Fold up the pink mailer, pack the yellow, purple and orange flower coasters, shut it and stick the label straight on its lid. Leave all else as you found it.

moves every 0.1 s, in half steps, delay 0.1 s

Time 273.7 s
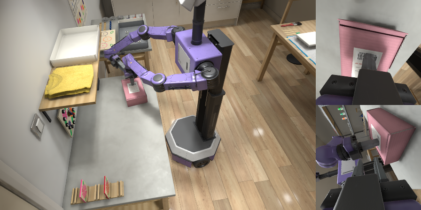C548 R425752573563519425491598517030e466707626 L438769549497600499597503526000e491710484

hold
hold
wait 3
R494504501
hold
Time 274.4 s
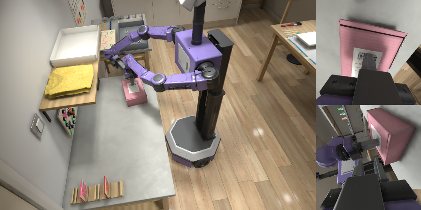C548 R425752573563519425491598517030e466708627 L438769549497600499597503526000e491710483

hold
hold
hold
L498488500
L498462500500500500540
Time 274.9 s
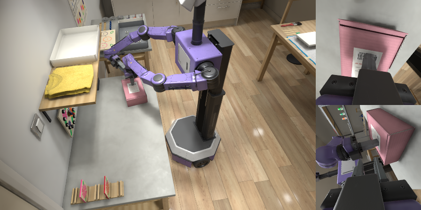C548 R425752573563519425491598517030e466708626 L438769549497600499597503526000e491710483

L498432500500500500540e495470491
L500412500500500500538
L504406498
L502412498
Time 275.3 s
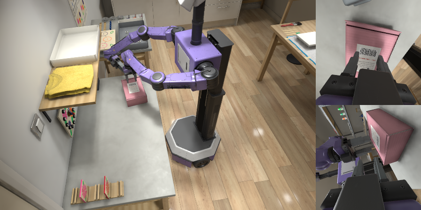C548 R425753573563519425491598517030e466708626 L438760549497600499597503526050e490706483

L500436500
hold
L500488500
hold
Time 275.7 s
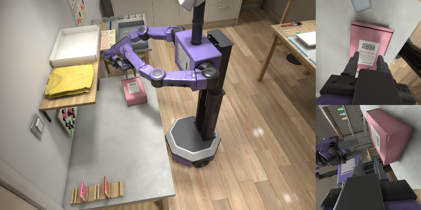C548 R425753573563519425491598517030e466708626 L438750549497600499597503526050e489700482

hold
hold
hold
hold
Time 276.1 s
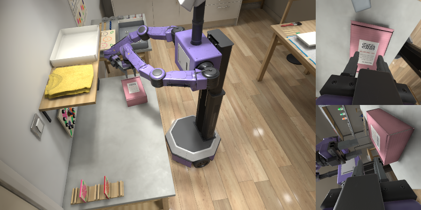C548 R425753573563519425491598517030e466708626 L438750549497600499597503526050e489700482

hold
hold
hold
hold
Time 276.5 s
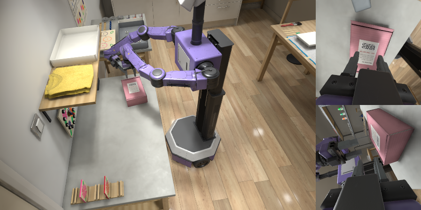C548 R425753573563519425491598517030e466708626 L438750549497600499597503526050e489700482

done
